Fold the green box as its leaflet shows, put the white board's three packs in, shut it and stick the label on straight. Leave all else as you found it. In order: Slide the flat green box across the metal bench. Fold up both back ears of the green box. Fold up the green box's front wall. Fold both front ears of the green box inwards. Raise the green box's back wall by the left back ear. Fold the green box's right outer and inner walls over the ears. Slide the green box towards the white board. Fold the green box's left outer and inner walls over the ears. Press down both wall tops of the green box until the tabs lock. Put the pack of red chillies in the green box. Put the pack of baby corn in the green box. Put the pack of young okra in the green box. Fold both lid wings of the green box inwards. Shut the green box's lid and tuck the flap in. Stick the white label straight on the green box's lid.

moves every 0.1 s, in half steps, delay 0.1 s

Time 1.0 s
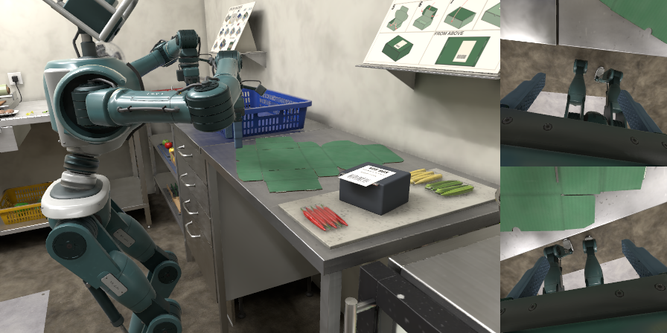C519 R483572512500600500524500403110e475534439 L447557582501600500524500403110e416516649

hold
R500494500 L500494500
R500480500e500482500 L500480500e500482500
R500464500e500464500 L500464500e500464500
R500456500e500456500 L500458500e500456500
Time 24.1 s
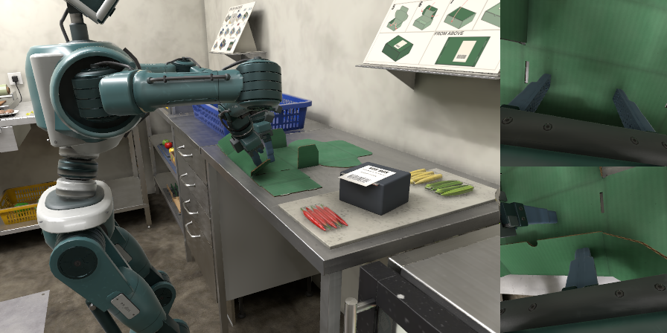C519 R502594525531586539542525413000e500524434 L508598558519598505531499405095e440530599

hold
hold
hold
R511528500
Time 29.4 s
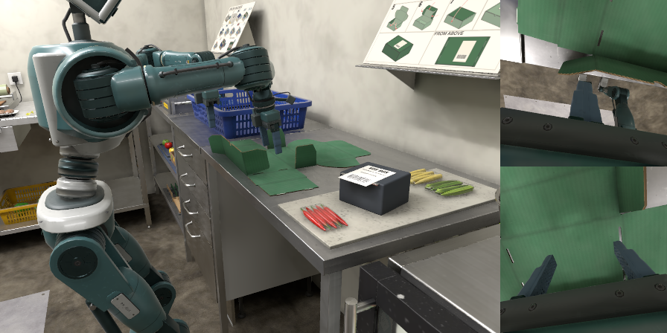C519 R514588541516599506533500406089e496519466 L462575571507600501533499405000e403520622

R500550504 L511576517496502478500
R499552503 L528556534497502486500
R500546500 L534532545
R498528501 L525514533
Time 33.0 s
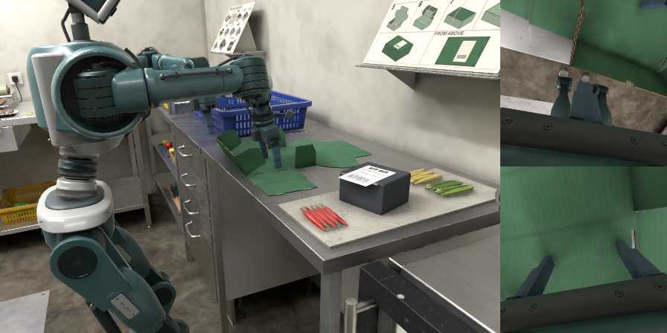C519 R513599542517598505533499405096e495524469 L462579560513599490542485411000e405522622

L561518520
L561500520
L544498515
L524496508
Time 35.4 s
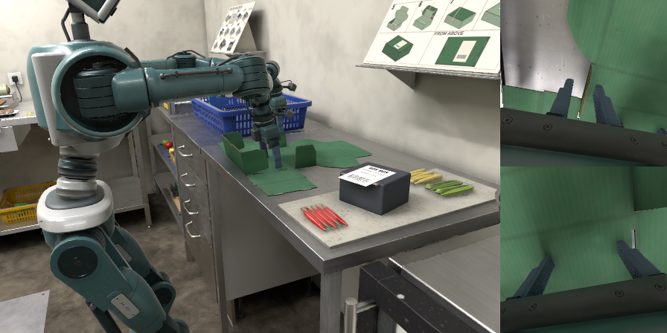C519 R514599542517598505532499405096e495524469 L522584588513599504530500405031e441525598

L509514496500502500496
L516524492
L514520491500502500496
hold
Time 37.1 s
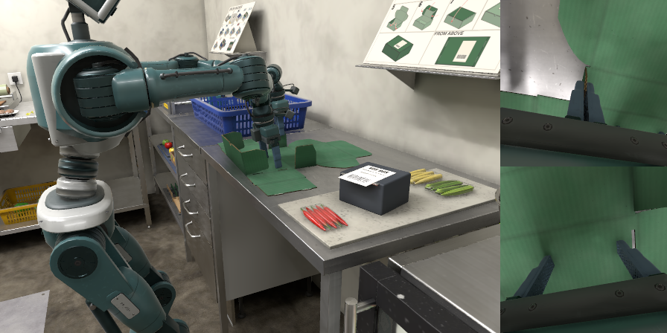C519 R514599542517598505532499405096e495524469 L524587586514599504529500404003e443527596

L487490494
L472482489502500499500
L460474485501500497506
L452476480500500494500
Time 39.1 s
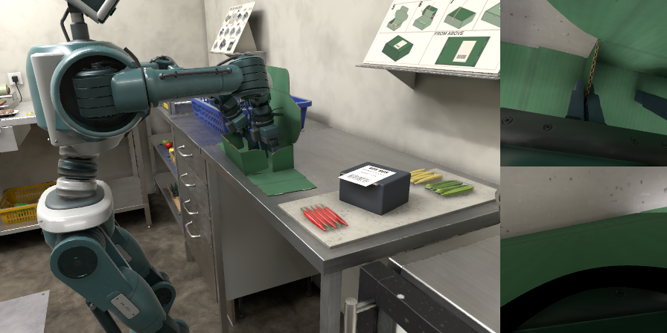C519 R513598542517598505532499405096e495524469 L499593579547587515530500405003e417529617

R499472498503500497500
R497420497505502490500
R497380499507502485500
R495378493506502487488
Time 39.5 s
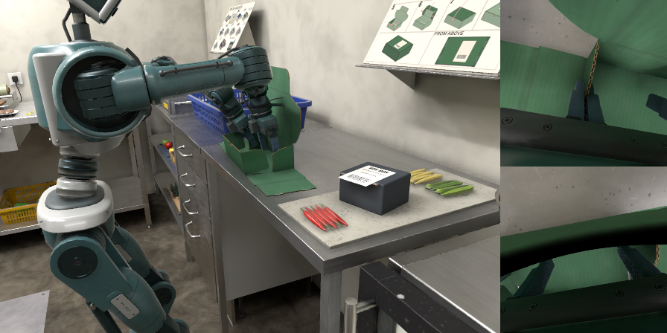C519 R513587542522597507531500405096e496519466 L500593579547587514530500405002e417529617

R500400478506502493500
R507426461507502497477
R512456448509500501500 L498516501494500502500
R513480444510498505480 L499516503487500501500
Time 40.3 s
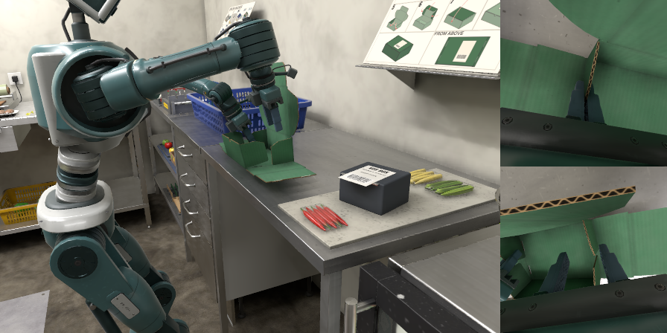C519 R515565524523595520532512406042e498506440 L500593579550586505529488405002e413529619

R514494441509498507500 L498518501482500498500
R514494441509498507480 L498518501484500497500
R517496432512500508500 L498518501489500500500
R521500421516502513490
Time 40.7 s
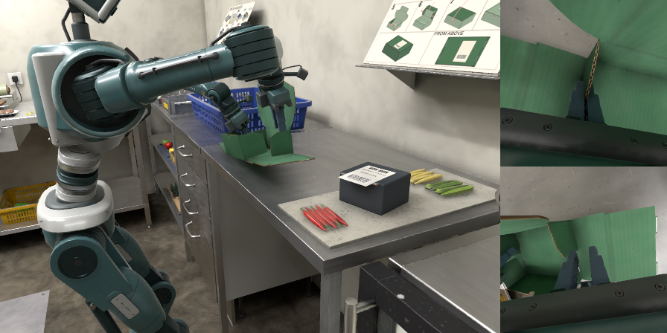C519 R518564511518594528532521408013e497509424 L500593580553585496529478407002e409530621

R527508408522504519500
R531516396528508524495e450542391
R534518391531512527500e441542396
R530518399529510525500e442538415
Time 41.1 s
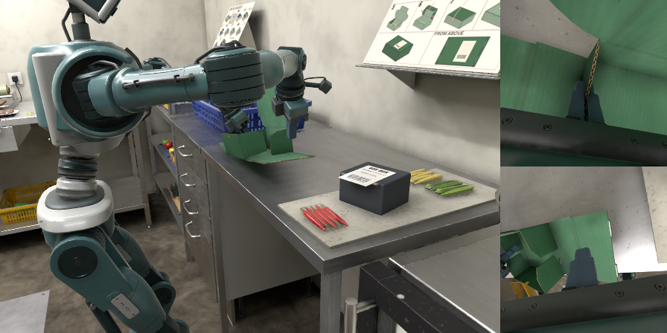C519 R524565490506589544523542412000e489516402 L500593580553585496529477407002e408530621

R521512436519506516500e466522455
R509506479
hold
hold
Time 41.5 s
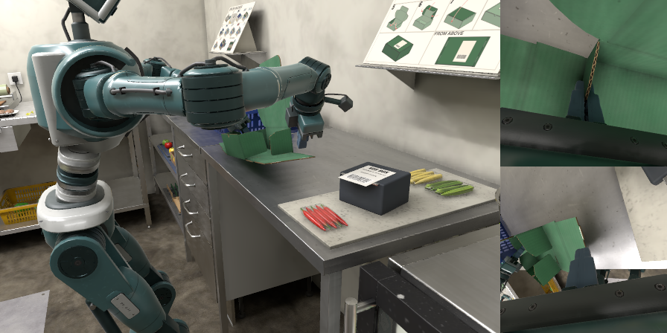C519 R527567479499584555516554417000e481521390 L500593580553585496529477407002e408530621

R500534494506504504500
R498566488512506510500
R498576490516506513500
R499564503517504511500
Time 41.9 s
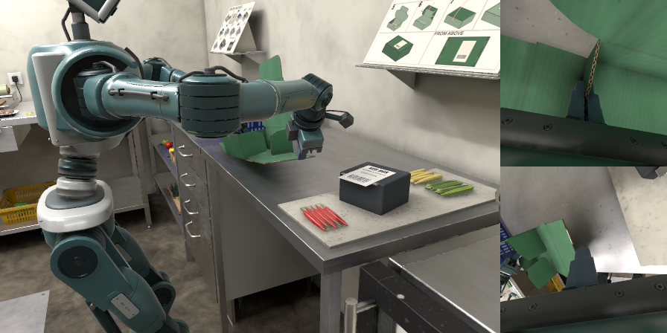C519 R526576477496580559511559420000e480524389 L500593580553585496529477407002e408530621

R492558529514502508500
R485554557508500505500
R481552574508500503500
R481544574507500502500e529516538
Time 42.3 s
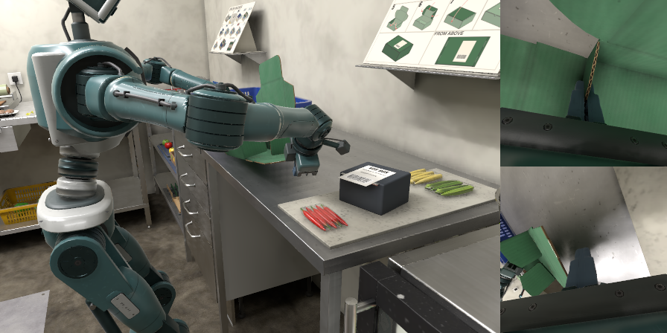C519 R524588485493575566507567426000e482530391 L500593580553585496529477407002e408530621

R483502558505500502500 L499516498501500504500
R490460540507500502512 L499516496506500504500
R493452533511500502500 L499516496511500507500
R491468533514500503522 L500516496515500507500
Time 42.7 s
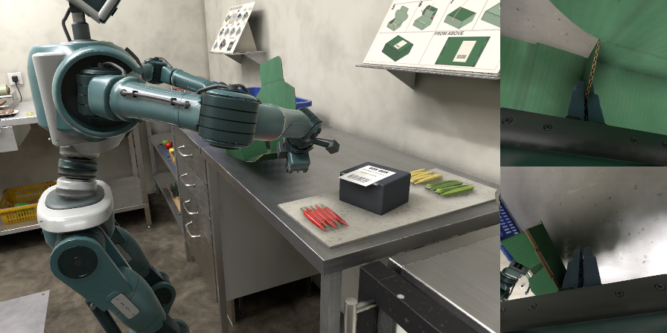C519 R521586496492571570506571429008e486531396 L500593580552586498529480406002e409530620

R488482541517500506500 L500518494517500506500
R484488549517500506520 L499518496519500504500
R481498558517500506500 L499518496519502504500
R482502560517500504512 L499516496516502509500
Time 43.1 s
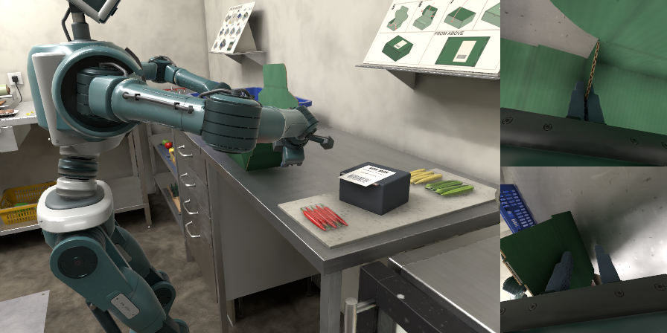C519 R518583505490561578503579439039e487533398 L500593579549586509530493405002e414529618

R483496556504500500500e520494531
R485482551492502497506
R486484548475500486500
R489500545463494476506
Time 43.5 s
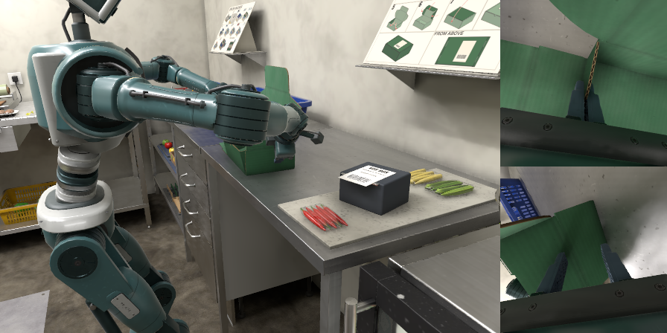C519 R514581516491561578503579439052e491532404 L500593579548587514530498405002e417528617

R493512543449490468500
R495516544442488466503
R499518537433488465500
R501522521430490469495e507428643
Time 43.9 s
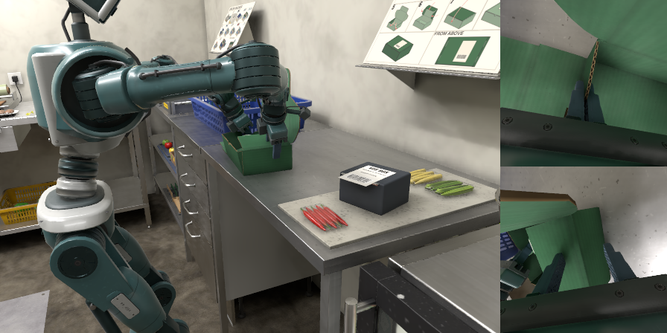C519 R513581524503586551524549416060e498516422 L500593580547587515531500405002e417528617

R502530506432496474500
R500534496439506480500
R502526493462508489500
R502518493481504496500
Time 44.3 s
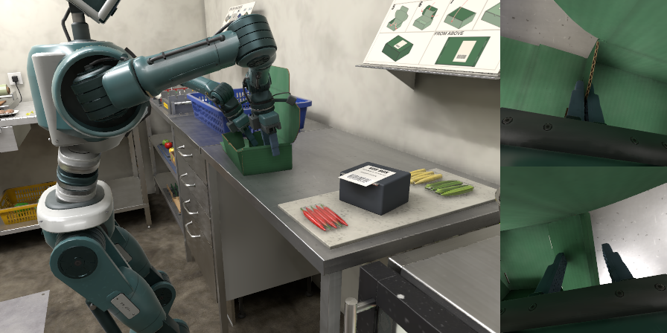C519 R513584526520597511529505404055e497504449 L500593580547587515531500405002e417528617

hold
hold
hold
hold
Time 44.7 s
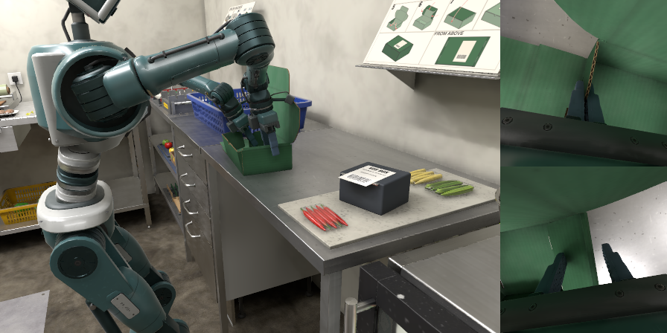C519 R513584526520598508528502404055e496503453 L500593580547587515531500405002e417528617

hold
hold
hold
hold
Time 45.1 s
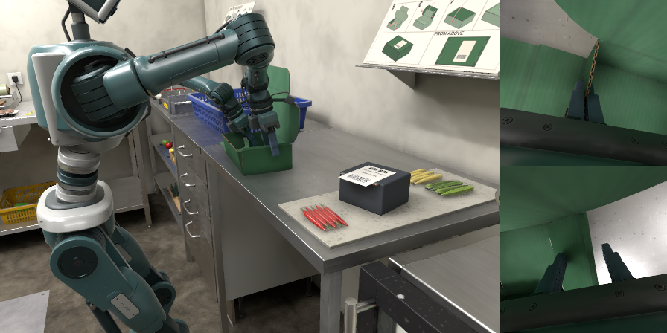C519 R513584526520598508528502404055e497504453 L500593580547587515531500405002e417528617

R502516495496500500500
R497530503499504487500
R491546510502506476497
R494550502505504473500
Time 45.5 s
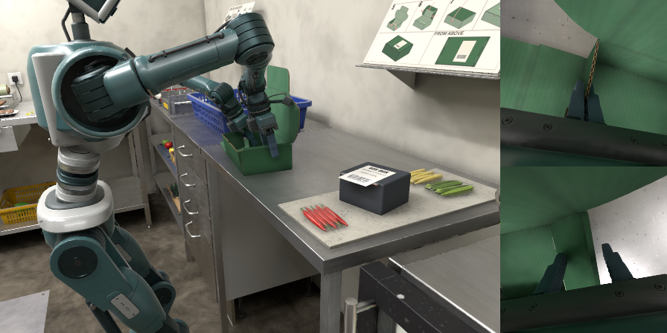C519 R512587527527596509526502404055e496503454 L500593580547587515531500405002e417528617

R506544487503502473485
R510540477501502480500
R512542476498500488490e501508508
R512542476496500495490
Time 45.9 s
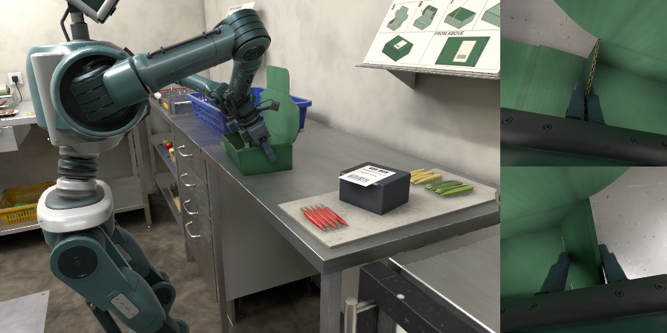C519 R512590528544589514525503403044e495502457 L500593579548587515530499405002e417528617

R513540473493502498490
R512538474493502503490
R512534476491502504490
R511532479491502504490
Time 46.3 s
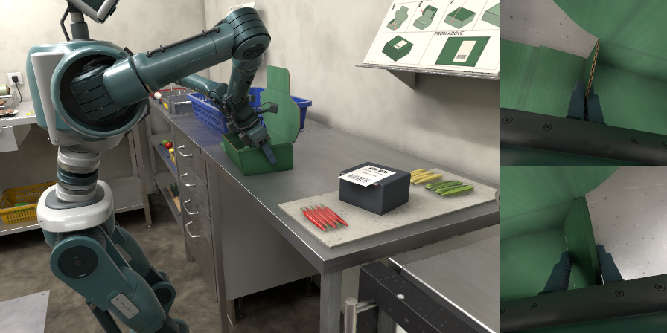C519 R512591526546587516526503404037e495501457 L500593579548587514530499405002e417528617

R510532481493502503490
R508530482493502503490
R509530484493502503490
R509530484494502502490
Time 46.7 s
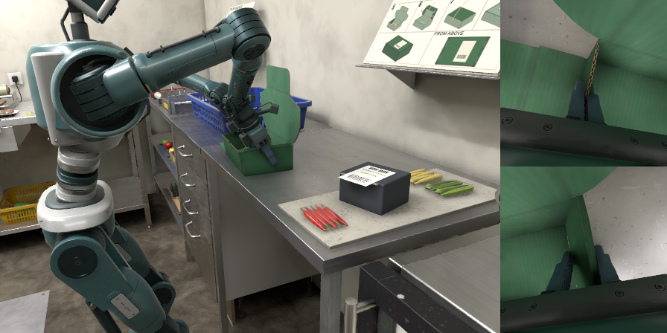C519 R513591526546587514526502403033e495501457 L500593579548586514530499405002e417528617

R508528486495502504490
R508528486495502504490
R508526488494500502490
R507526489494500502490
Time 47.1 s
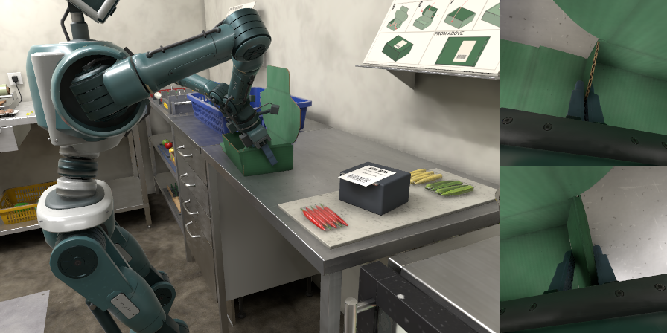C519 R513592525546587514525502403028e495502457 L500593579548586514530499405002e417528617

R507526489495500504490
R507524491495500504490
R505524492497500503490
R506522493496502501490
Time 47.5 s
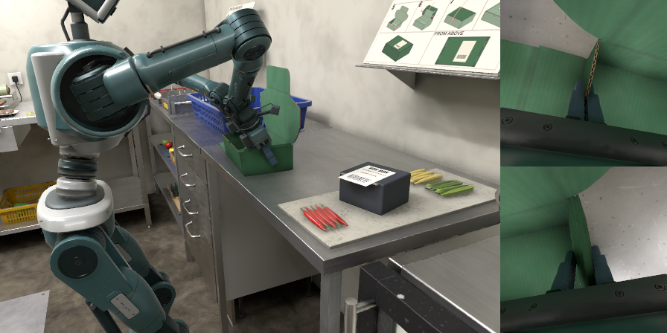C519 R513592525546588513526501403024e495502457 L500593579548587515530499405002e417528617

R505522492496500501507
R507518489e505514492
R509516484497498503512e507516485
R510514481494500502500e506512487
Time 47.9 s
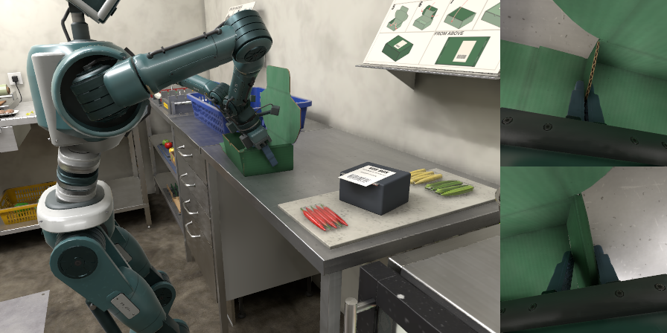C519 R513592525546588515526502404037e495502456 L500593579548587514529499404002e417528617

R507512485494500500487
R505512485494502500500
R505512485
hold
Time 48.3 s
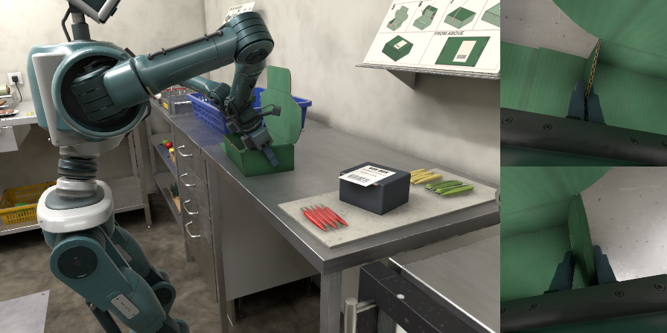C519 R514593524546588514527502404028e496503455 L500593578548586513528499404002e417528617

R503510490496500501490
R503510490496500501490
R502510495496500501490
R502510495496500501490
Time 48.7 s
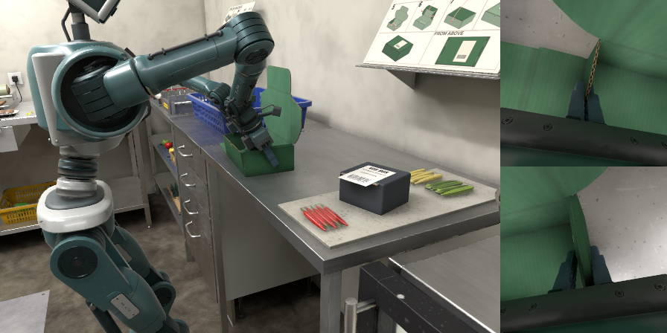C519 R514593523546588514527501404020e496503454 L500593578548586513528499404002e417528617

R501510497497500503490
R502510499499500503491
R500512500499500503492
R500512500498500501492
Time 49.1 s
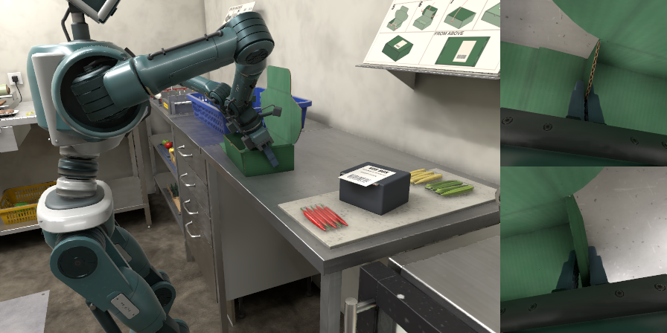C519 R514593522546588513526501403015e496503454 L500593578548586514528499404002e417528617

R501512502499498503493
R500512504499498503495
hold
hold
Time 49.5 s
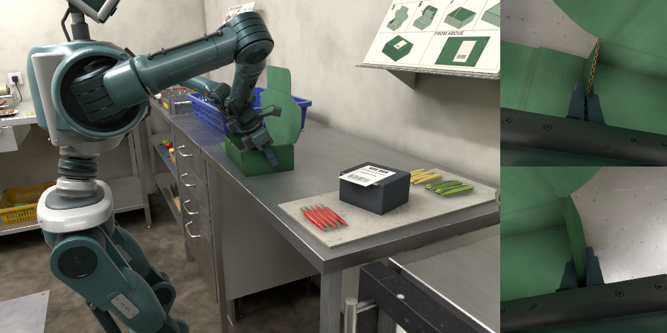C519 R514593522546588512526499403008e496503455 L500593578548586514529499404002e417528617

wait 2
L500514504501500504512
L500504504501500504516
L499468503
L502420499500500504500
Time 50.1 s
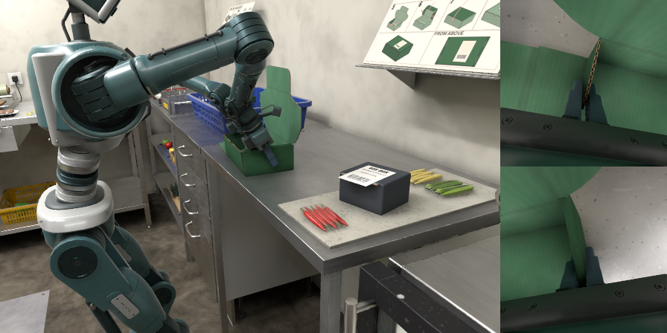C519 R514593522546588512526499404008e496503455 L499594579547587514529500404012e417528617

L499400498497502514500
R502512495 L494404507490504525495
R519512478507498506500 L483412530478510526500
R541512455514496508500e517532410 L478424553465510520490
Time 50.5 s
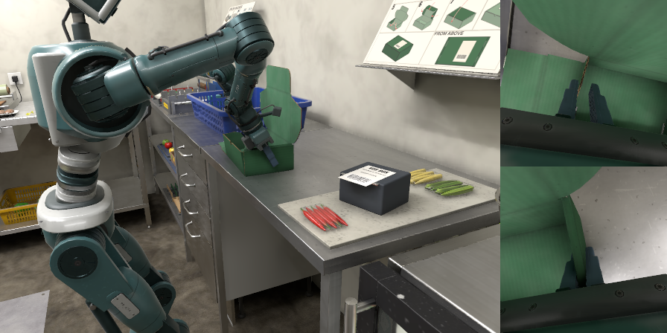C519 R514593523546588513526500404008e496503455 L499575579539591511527500404018e417520617

R553512442515496507500e515536392 L488442554454500513500
R554512439514496508500e506536397 L507454536448488509494
R552512440514496508500e498530409 L527474513446476510500
R552512440514496508500e491532409 L536488499450472508500
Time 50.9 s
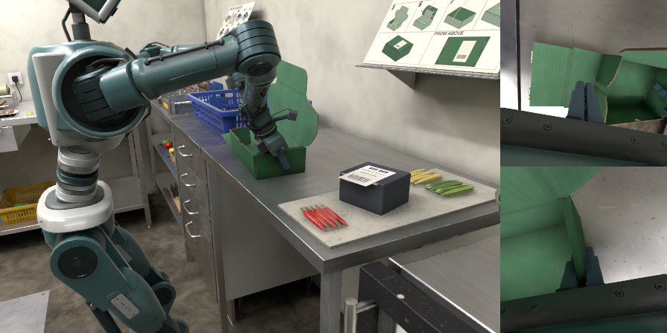C519 R523593513542587524531512406008e498508435 L496561589530593481528472408000e409518620

R553512437514496508500e487542409 L528496494468480506500
R553512437514498508500e484532423
R553512437514498508500
R551512442513498506500
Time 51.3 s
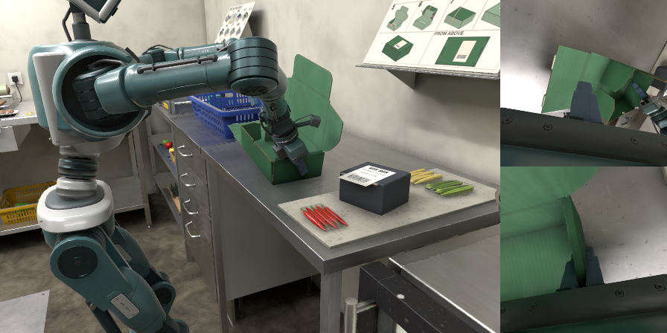C519 R534593502537585536534524409008e496514417 L501559588530588462541453422000e411520620

R534510459
R514510480501500502500
hold
hold
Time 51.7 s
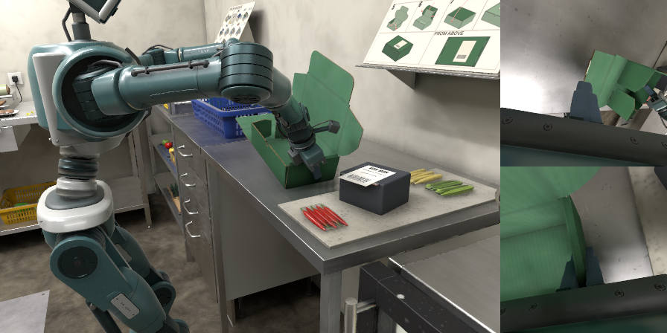C519 R540593495534584543535531411008e493516410 L501559588530588463541453422000e411521620

hold
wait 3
L499500498
hold
hold
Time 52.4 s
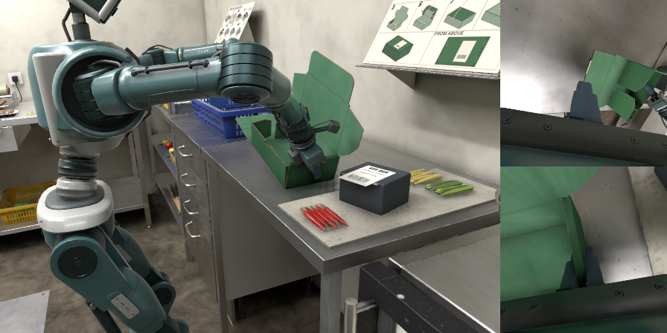C519 R540593495534584543535531411008e493516410 L501559588530588463541453422000e411521620

hold
L495528508494496500500
L487554518487492499500
L487566518482492498500
L494562507480496499500
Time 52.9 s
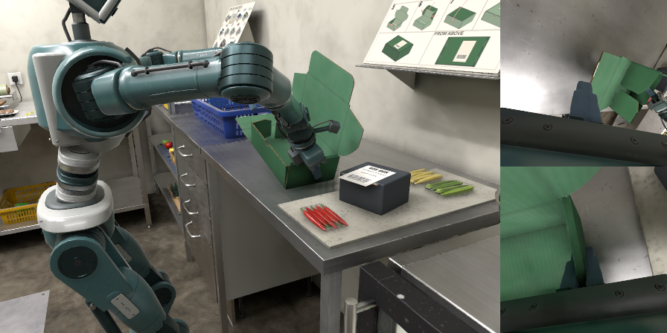C519 R540593495534584543535531411008e493516410 L500564590531586460543449425000e408524621

L508560476485498499500
L521560447491500499500e524520491
L526558432493502498500
L526548434492502497500
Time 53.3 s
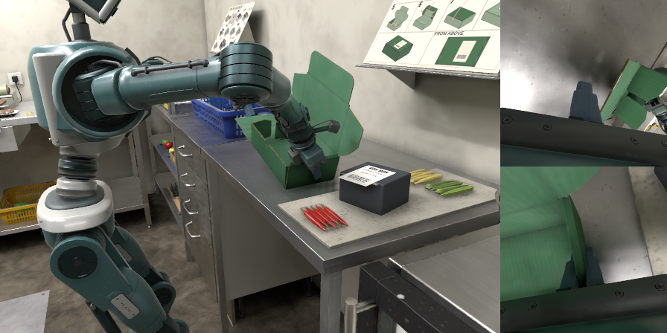C519 R540593495534584542535531411008e493516410 L501577586533581451543441432000e409530621

R502510495496502500500 L521510447492500497500
R500510496489502498500 L516472462492500497512
R501510497483500494500 L514466469487500494500
R499508498477500491500 L512488470480500493526
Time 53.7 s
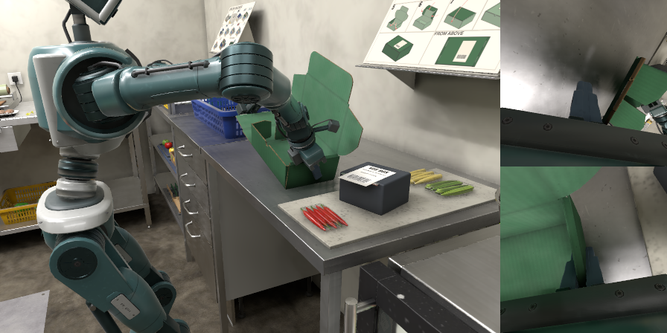C519 R540593495536584540535528410008e494516411 L506580574535577446541436435000e413533619

R499508498473500491500 L512506463476500492500
R500508500473500491500e513500534 L515510456475500490523
R496508501473500491500e513504534 L518516446477500490500
R498508501476500492500 L521520443479500491511
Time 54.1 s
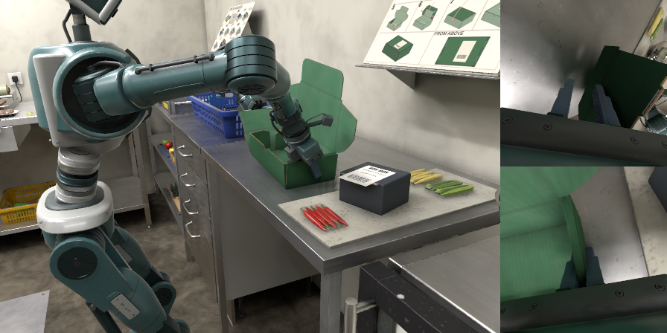C519 R540593495541587526536511407008e496514417 L508579567539565435537424446034e414538618

R497506499485500495500 L518504446492498497500
L518484451507498502507
L518484457527502503500
L519498461544504503506
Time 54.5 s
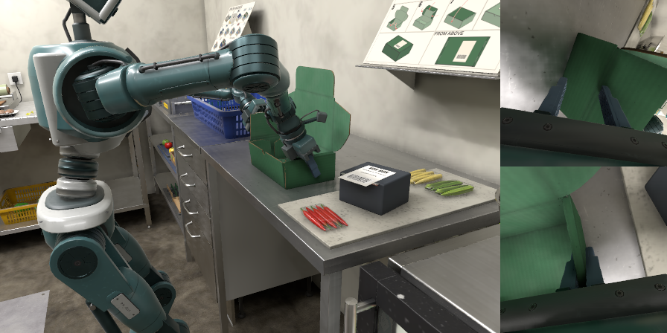C519 R540593496545588517536500407008e497513422 L512580556541560431535420451052e418540615

L521508460560508505500
L522510457569512508500
R498506505498498501500 L518516469573514513500e586422422
L512518487575512517496e581426409
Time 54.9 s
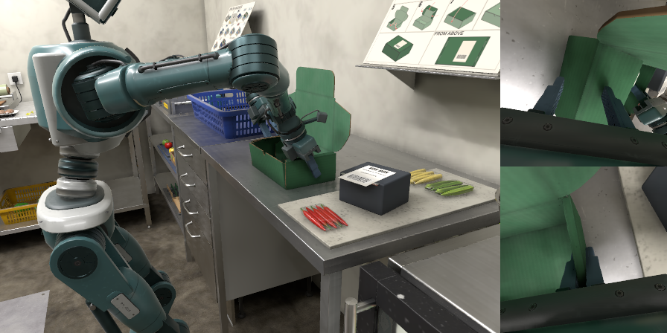C519 R540593495545588516535499406008e497513422 L517580548536583458534447423058e432527607

R499506503 L503522501570504521500
L497524508559494520500
L497518508537492514500
hold
